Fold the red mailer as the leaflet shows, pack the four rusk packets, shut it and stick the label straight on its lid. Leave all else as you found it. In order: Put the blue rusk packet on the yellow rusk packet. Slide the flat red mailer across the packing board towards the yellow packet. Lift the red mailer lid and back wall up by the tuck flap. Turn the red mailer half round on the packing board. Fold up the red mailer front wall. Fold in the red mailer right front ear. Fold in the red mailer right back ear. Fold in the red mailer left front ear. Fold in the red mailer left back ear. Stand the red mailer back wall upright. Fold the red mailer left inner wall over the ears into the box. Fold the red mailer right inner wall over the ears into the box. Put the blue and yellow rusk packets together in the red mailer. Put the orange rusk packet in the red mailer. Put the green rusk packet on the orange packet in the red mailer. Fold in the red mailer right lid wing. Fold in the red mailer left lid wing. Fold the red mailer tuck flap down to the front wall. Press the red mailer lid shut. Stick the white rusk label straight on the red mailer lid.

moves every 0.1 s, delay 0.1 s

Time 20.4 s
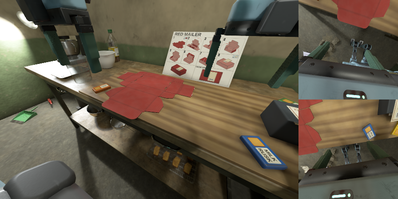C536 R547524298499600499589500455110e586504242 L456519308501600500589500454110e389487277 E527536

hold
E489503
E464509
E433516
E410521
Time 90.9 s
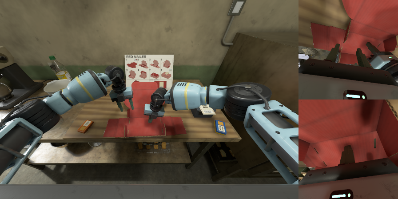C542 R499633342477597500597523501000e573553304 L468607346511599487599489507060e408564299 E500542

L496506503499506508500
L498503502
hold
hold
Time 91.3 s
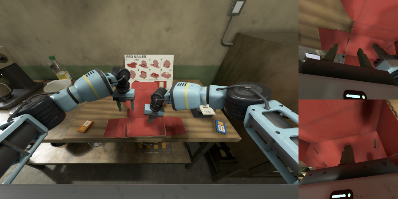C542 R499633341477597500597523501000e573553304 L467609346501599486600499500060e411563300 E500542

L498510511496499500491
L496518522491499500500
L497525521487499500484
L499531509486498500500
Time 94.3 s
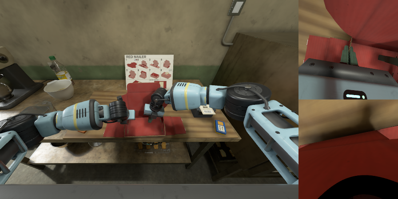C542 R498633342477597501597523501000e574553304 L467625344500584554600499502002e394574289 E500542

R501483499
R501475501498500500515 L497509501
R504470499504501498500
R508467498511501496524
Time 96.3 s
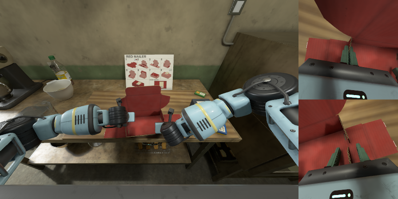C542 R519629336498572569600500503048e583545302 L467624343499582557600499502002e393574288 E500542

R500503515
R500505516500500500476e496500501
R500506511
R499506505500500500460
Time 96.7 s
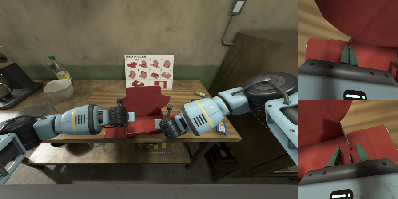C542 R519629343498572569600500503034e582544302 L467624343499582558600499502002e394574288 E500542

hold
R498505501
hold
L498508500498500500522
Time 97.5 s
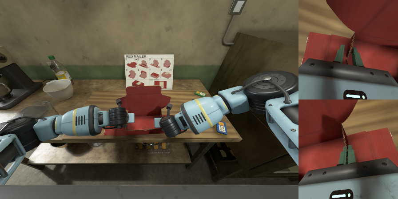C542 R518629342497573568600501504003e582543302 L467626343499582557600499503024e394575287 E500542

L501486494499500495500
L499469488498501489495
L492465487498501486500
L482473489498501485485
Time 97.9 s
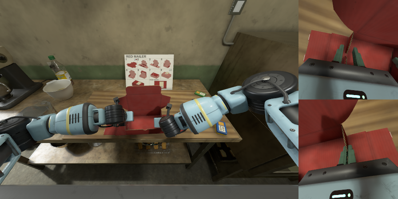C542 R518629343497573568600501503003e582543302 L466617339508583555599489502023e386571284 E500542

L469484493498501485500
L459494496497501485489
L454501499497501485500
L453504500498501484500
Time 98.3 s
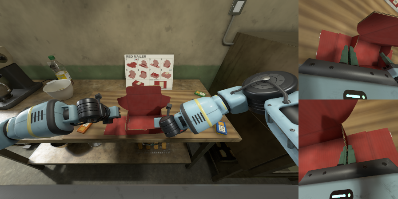C542 R518629343497573568600501504003e582543302 L452611337527581552595468501000e368566266 E500542

L454510502498501484500
L456517504498501485500
L464522505498500486500
L472524504499500487500
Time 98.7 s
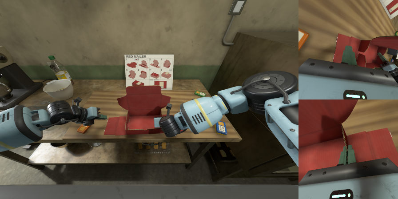C542 R518629343497573568600501504003e582543302 L433616338545574549585447501000e359562251 E500542

L482518503499500491500
L490511502500500495500
L496505501
L498503500
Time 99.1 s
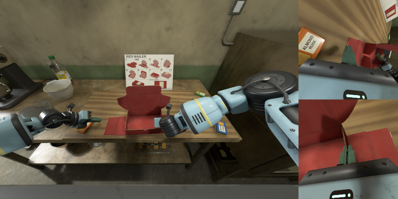C542 R518629343497573568600501504003e582543302 L426623339554569549578438502000e358563248 E500542

L500502500499500500500
hold
hold
hold
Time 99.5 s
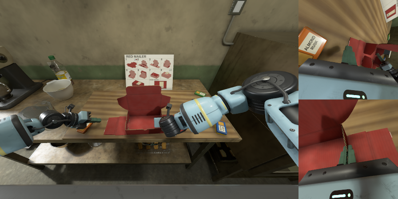C542 R518629343497573568600501503003e582543302 L426623339554569548578438502000e358563248 E500542

hold
hold
L500500500
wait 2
R500502500502501502500 L501503502
R501499500501501504500 L503505504
R501496500501500506500 L504506505
R501494500501500506500 L503505505500499500500
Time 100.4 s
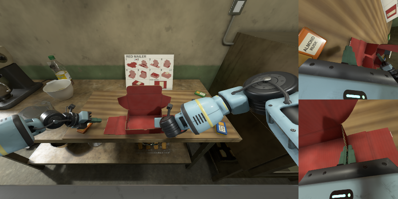C542 R518629342495573569600504503003e585544301 L427624340554569548578438502000e359564249 E500542

R501493499500500506500 L503505504
R501493500500500506500 L505505504
L515505504
L524503502500500501516
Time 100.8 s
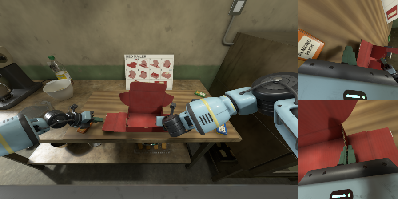C542 R519626343489571569599512503003e589543300 L429626342553569549578438503000e361567252 E500542

L522494501501499506500
L515484500502498511531
R500502500499500499500 L512474501503498513500e504491512
R499505500499500496500 L514470501503498513519
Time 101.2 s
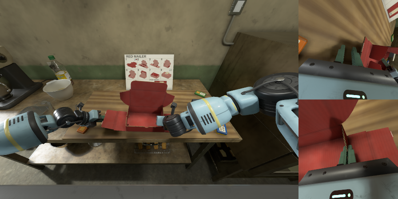C542 R519626343489572569599512503003e589543300 L437622342545573551584446503031e363566257 E500542

R498507500499500494500 L517469502503498513500
R499509499498500493500 L519475501503498512500
R499507500499500493500 L513483501502499508500
R499506500499500494500
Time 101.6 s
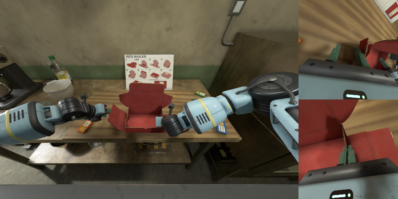C542 R518629343494574567600505503003e584544301 L444610343530577556592462503048e367565264 E500542

R499504500499500496500
L499501500500500500500
hold
hold
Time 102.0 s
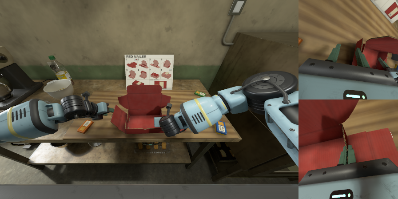C542 R518629343497573568600501503003e582544302 L445610343529578556593463503048e367565265 E500542

hold
L509494501501499505513
L518488501502499509518
L524487502503499511500
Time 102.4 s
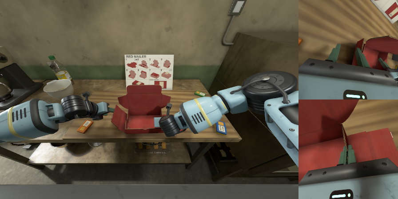C542 R518629343497573568600501503003e582544302 L447608343525578557594467504056e370565269 E500542

L525489502503499512500
R500505499500500499500 L525492503505499513500
R500506499502500499500 L525495503507499515500
L524499503507499514500
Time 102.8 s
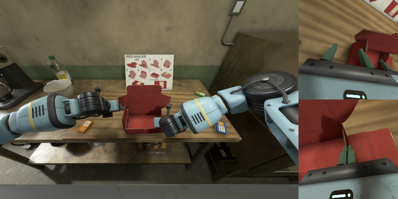C542 R518629343498573568600500503003e582544302 L457604343510578562599485504066e382566282 E500542

R500507499 L524504503506499512500
L522511503504500507500
L521518503502501503497
L516523503
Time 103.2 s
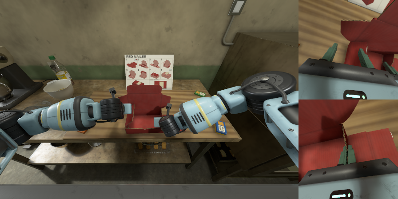C542 R518629343498573568600500503003e582544302 L467607344498573568600499504065e393569290 E500542

L511526502500500500489
L504528502
L498528502500500500477
L494526502
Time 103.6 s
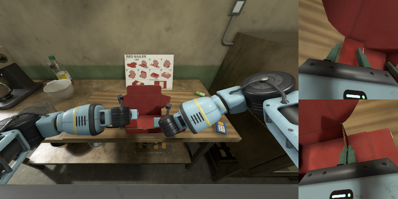C542 R518629343498573568600500503003e581544302 L471618345498573568600499504047e396575290 E500542

L491522502499500500474
L493516502499500500500
L497512502
L494513502499500502500
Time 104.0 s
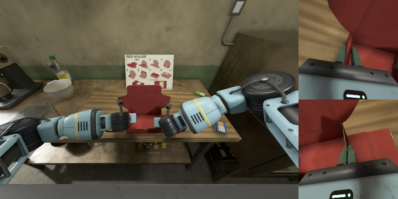C542 R518630344498573568600500503003e582544303 L469623346499572569600499503018e395576288 E500542

L490512501498499503500
L483510501498498505503
L478509500498498506500
L476506501499498507500
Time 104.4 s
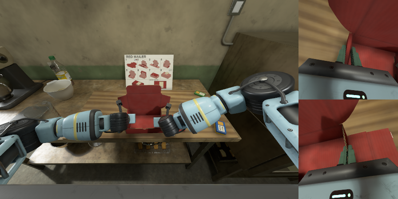C542 R517629343498573568600500503003e580544303 L467624346499572569600500502023e392576287 E500542

L475504502499498508500
L478504503499497507500
L482503504
L487503504499497504506
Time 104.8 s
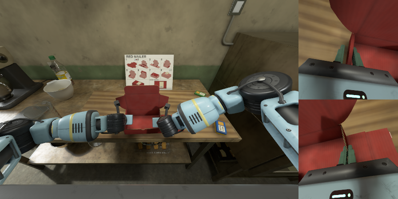C542 R516629343498573568600500503003e580544303 L463624345496572569600504501024e391575286 E500542

L487504504499497504508
L487509504
L488515504
L489521504
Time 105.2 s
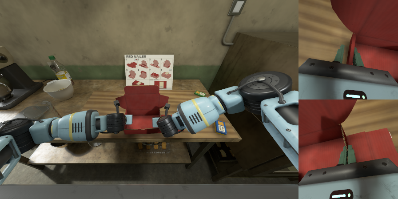C542 R516629343498573568600500503003e580544303 L463625345496573569600504501025e391576286 E500542

L489523503
L489518502
hold
hold
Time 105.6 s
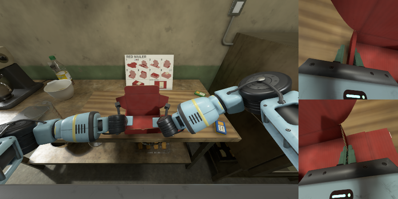C542 R516630343498573568600500503003e580544303 L463628346495573568600504502024e392577287 E500542

hold
L489502503501498504506
L489492503
L486489504
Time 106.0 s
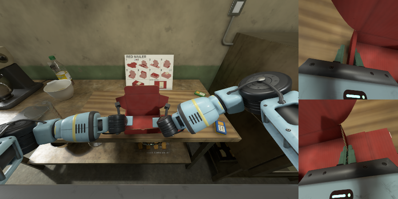C542 R516629343497573568600500503003e580544303 L463628345495574567600505502023e392576286 E500542

L483490504
L483496504
hold
hold
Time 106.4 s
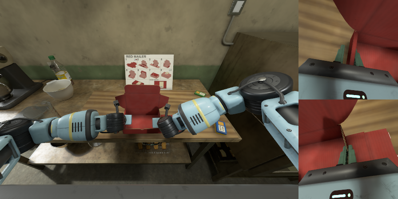C542 R515629343496572569600501504005e580544303 L462625345494574567600506502023e391574286 E500542

L488501504502498502509
L488507503
R510507501500501499500 L489513503
L490518503
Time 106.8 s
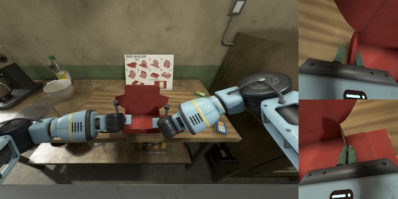C542 R516629343497572569600501503005e580544303 L461626345495574567600505502025e390575285 E500542

L491519504
L491516504
hold
L490515503501497505500
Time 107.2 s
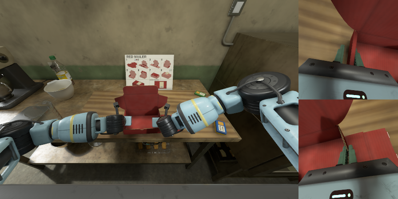C542 R516630344498573568600500502006e580544303 L462628346496574568600504501024e391576286 E500542

hold
hold
R501501502500500500500
hold
hold
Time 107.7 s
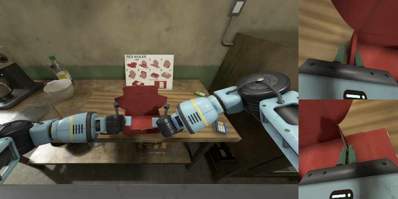C542 R515629343498573568600500502005e579544303 L461628345496574567600504501024e390576285 E500542

hold
R500501502500500500500
hold
hold
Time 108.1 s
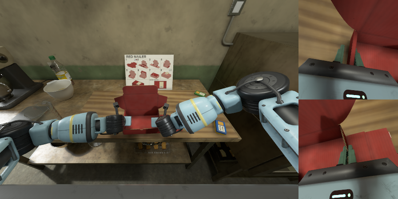C542 R514629343498573568600500503003e578544303 L461628345496574567600505501025e390576285 E500542

hold
hold
R509504502501501500521 L499510504501497502490
R514503500501500500525 L507506504501497499500
R512489491498498506500 L513501505503497498482
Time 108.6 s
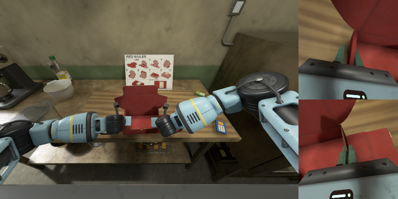C542 R516629343498573568600500502020e581544303 L462628345496575566600504502015e391576286 E500542

R509472485496498512496 L517496505503498497500
R513466489495498515500 L512496503
R522473495494497514483
R533482504493497515500e560498467
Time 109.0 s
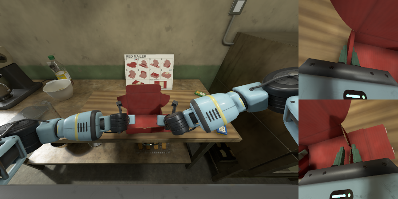C542 R521619338484576563598517505016e599537295 L468627346498574568600500504009e394577287 E500542

R541489512493498515489e561506461 L499501500501500500500
R546496515492498515500e553510460 L501502499500500499500
R545499514493497514500e541505463
R540507511494498513500e530508470
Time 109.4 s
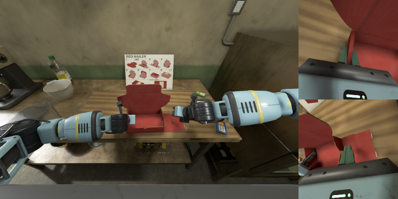C542 R539614343465577554592538505000e622539279 L468627346498573568600500504009e394577287 E500542

R534511509495498512500e519505479 L499500501
R529517506495498510500e510503488
R523517505496498509500e506506493
R517518504496499508500e507516493
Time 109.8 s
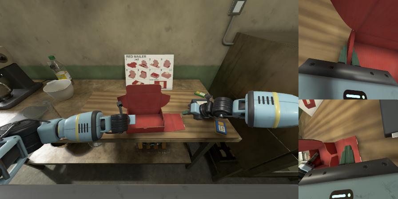C542 R553619347451573547584553505000e628541272 L467627346498573568600499504009e394577287 E500542

R514518502496499507500e507525492 L500502499
R510512501498499505500e507522491
R507507501499499503500
R504509500
